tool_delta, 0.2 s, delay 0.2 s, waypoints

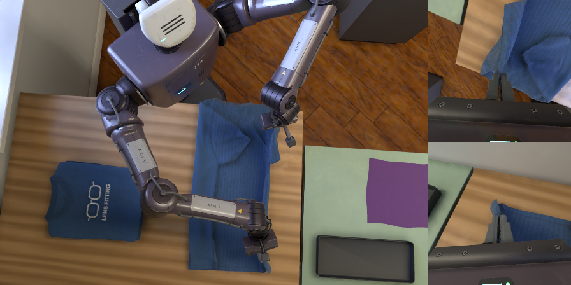R 183 1191 -243, 20 72 -67, -96 0 -29, 3. L 215 1095 223, 4 100 1, -97 4 -24, 3. Base. Camera 2074, 1 99 14, 100 -1 0

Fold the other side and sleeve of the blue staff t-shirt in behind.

R499504499500500500497 L499507495501499498497 B500500500
